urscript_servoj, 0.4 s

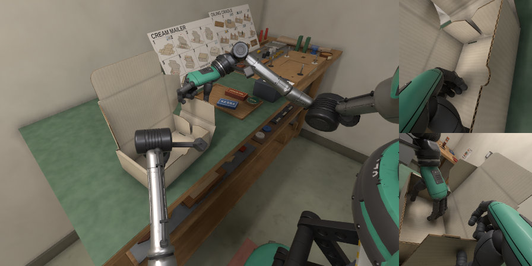R joints 40 26 -14 94 74 -74 -41, 567 -120 128, 19 34 -92, 43 82 39, 30, tips 15 16 107, 16 78 107, 6 44 75, -10 40 66, -21 39 60. L joints 41 23 -39 98 36 -72 -7, 548 52 17, 12 9 -99, -69 72 -2, 70, tips 13 -3 124, 20 -87 125, 4 -87 125, -12 -89 121, -28 -91 108. Torso joints 249. Base. Camera 213 290 477, 47 -60 -65, -79 -61 -1
servoj([0.6967, 0.4616, -0.2397, 1.6433, 1.2982, -1.2894, -0.7110]) # right
rq_move(175) # right
set_thumb([0.015, 0.016, 0.107]) # right
set_index([0.016, 0.078, 0.107]) # right
set_middle([0.006, 0.044, 0.075]) # right
set_ring([-0.010, 0.040, 0.066]) # right
set_little([-0.021, 0.039, 0.060]) # right
servoj([0.7230, 0.4023, -0.6827, 1.7173, 0.6222, -1.2534, -0.1177]) # left
rq_move(70) # left
set_thumb([0.013, -0.003, 0.124]) # left
set_index([0.020, -0.087, 0.125]) # left
set_middle([0.004, -0.087, 0.125]) # left
set_ring([-0.012, -0.089, 0.121]) # left
set_little([-0.028, -0.091, 0.108]) # left
set_torso([0.249])
set_base([0.000, 0.000, 0.0000])

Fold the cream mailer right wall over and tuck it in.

servoj([0.7898, 0.3681, -0.3530, 1.5747, 1.2946, -1.3090, -0.8015]) # right
rq_move(177) # right
set_thumb([0.016, 0.016, 0.106]) # right
set_middle([0.006, 0.043, 0.074]) # right
set_ring([-0.010, 0.040, 0.065]) # right
servoj([0.7085, 0.4014, -0.6922, 1.6817, 0.6191, -1.2265, -0.1333]) # left
rq_move(80) # left
set_thumb([0.015, -0.006, 0.125]) # left
set_index([0.021, -0.087, 0.126]) # left
set_middle([0.004, -0.088, 0.125]) # left
set_torso([0.248])
set_base([0.000, 0.000, 0.0001])
